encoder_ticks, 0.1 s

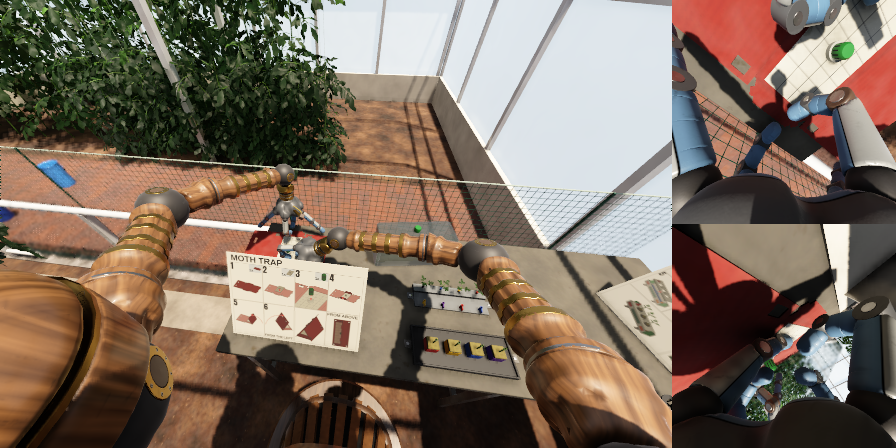R joints 13 64 -105 85 83 -31 -26, 577 290 833, -4 71 -70, -4 70 71, 10, tips 0 4 176, 34 0 132, 0 34 132, -34 0 132. L joints 42 76 -103 70 86 -81 33, 744 336 842, -17 -1 -99, -98 -7 17, 20, tips 0 20 163, 146 0 157, 0 -20 163, -146 0 158. Torso joints 388. Base. Camera 114 15 1632, 66 12 -74, 17 -98 0
2197,2776,854,3020,2997,1692,1748,10,0,4,176,34,0,132,0,34,132,-34,0,132,2529,2915,875,2841,3030,1126,2426,20,0,20,163,146,0,157,0,-20,163,-146,0,158,388,0,0,2048

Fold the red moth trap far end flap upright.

2192,2772,851,3010,2997,1691,1744,35,0,-21,188,34,0,132,0,34,132,-34,0,133,2527,2914,874,2836,3024,1140,2424,21,0,20,163,146,0,157,0,-20,163,-146,0,157,387,0,0,2048
